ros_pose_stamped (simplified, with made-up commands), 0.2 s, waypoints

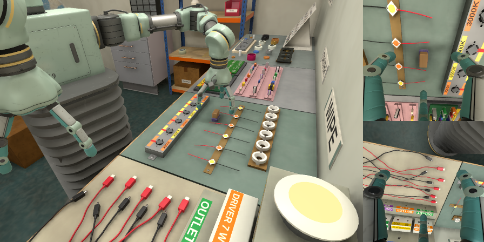R 433 -132 224, 0 0 -100, 0 100 0, 142, tips 0 -82 147, 71 41 147, -71 41 147. L 402 416 65, 0 0 -100, -60 -80 0, 125, tips 0 70 147, 61 -36 147, -61 -35 147. Base. Camera 837 -156 470, -62 55 -56, 69 72 -6
right_pose: {position: {x: 0.4327, y: -0.1318, z: 0.2238}, orientation: {x: -0.001, y: -1.000, z: 0.000, w: 0.002}}
right_gripper: {position: 0.1421}
right_thumb: {thumb_x: 0.0000, thumb_y: -0.0818, thumb_z: 0.1467}
right_index: {index_x: 0.0707, index_y: 0.0408, index_z: 0.1467}
right_middle: {middle_x: -0.0707, middle_y: 0.0408, middle_z: 0.1467}
left_pose: {position: {x: 0.4023, y: 0.4156, z: 0.0649}, orientation: {x: -0.949, y: 0.314, z: 0.000, w: 0.000}}
left_gripper: {position: 0.1252}
left_thumb: {thumb_x: 0.0000, thumb_y: 0.0702, thumb_z: 0.1466}
left_index: {index_x: 0.0613, index_y: -0.0356, index_z: 0.1470}
left_middle: {middle_x: -0.0612, middle_y: -0.0355, middle_z: 0.1470}
base: {forward: 0.0000, left: 0.0000, turn_left: 0.000}

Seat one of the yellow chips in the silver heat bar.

right_pose: {position: {x: 0.4329, y: -0.1319, z: 0.2237}, orientation: {x: -0.001, y: -1.000, z: 0.000, w: 0.002}}
left_pose: {position: {x: 0.4119, y: 0.4022, z: 0.0647}, orientation: {x: -0.965, y: 0.262, z: 0.000, w: -0.001}}
left_gripper: {position: 0.1101}
left_thumb: {thumb_x: 0.0000, thumb_y: 0.0647, thumb_z: 0.1467}
left_index: {index_x: 0.0524, index_y: -0.0302, index_z: 0.1471}
left_middle: {middle_x: -0.0519, middle_y: -0.0300, middle_z: 0.1470}
base: {forward: 0.0000, left: 0.0001, turn_left: 0.000}
